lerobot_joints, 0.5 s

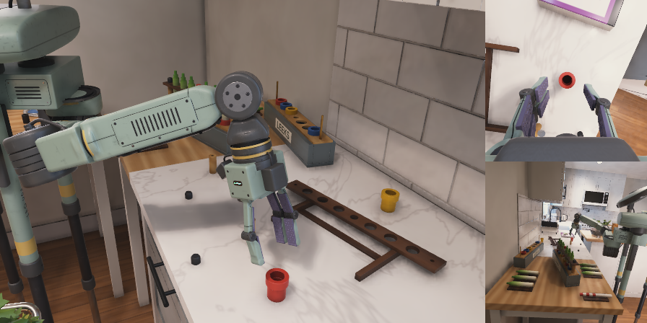R joints 85 104 -74 78 -91 95 -140, 676 -452 100, 21 -22 -95, -72 -69 0, 62. Torso joints 611. Base. Camera 606 -991 512, 3 90 -44, 100 -3 1
{"j1.pos": 85.4, "j2.pos": 104.1, "j3.pos": -73.5, "j4.pos": 78.0, "j5.pos": -91.0, "j6.pos": 95.3, "j7.pos": -139.6, "grip.pos": 52, "t1.pos": 611.0, "forward.pos": 0.0, "left.pos": 0.0, "turn_left.pos": 0.0}

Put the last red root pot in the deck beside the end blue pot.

{"j1.pos": 86.1, "j2.pos": 101.9, "j3.pos": -75.0, "j4.pos": 79.8, "j5.pos": -92.7, "j6.pos": 92.8, "j7.pos": -139.0, "grip.pos": 43, "t1.pos": 611.0, "forward.pos": -0.2, "left.pos": 0.0, "turn_left.pos": 0.0}
